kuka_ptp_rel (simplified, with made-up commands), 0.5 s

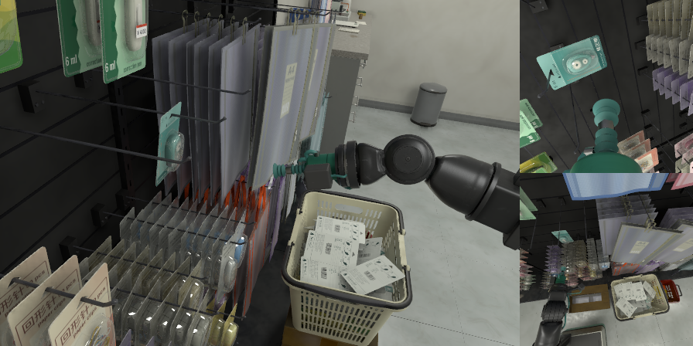R joints -76 98 22 27 29 -29 61, 180 692 1175, 0 95 -30, -3 -30 -95, 40. Torso joints 664. Camera -336 603 1489, 83 18 -52, 26 -96 7

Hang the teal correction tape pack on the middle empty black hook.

PTP_REL {A1 0.11, A2 0.76, A3 -1.6, A4 -1.6, A5 -2.27, A6 -2.64, A7 2.13}
